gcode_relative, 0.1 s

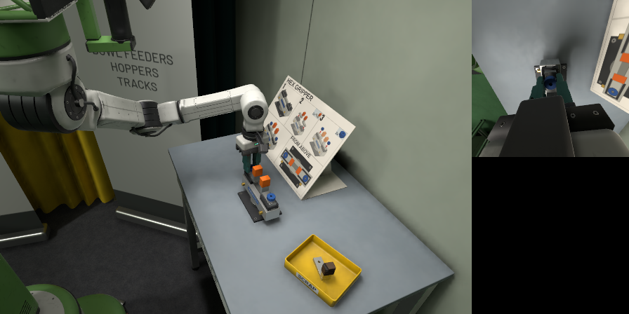R 760 245 108, 0 -1 -100, 93 37 0, 25. Base. Camera 613 -541 760, 9 79 -61, 99 -11 1

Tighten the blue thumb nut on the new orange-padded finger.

G91 G1 X0.0 Y0.0 Z0.0 A0.0 B0.0 C-13.0 S19.0
